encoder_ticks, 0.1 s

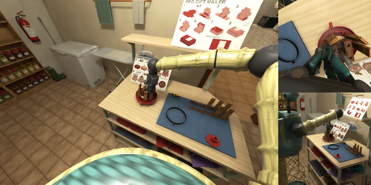R joints 109 11 65 94 109 69 -61, 713 135 168, -1 -1 -100, 70 71 -1, 7. Torso joints 709. Base. Camera 127 28 712, 68 25 -69, 34 -94 0
3292,2175,2785,3115,3292,2834,1355,7,709,0,0,2048

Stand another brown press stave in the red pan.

3289,2174,2782,3115,3288,2830,1357,0,709,0,0,2048
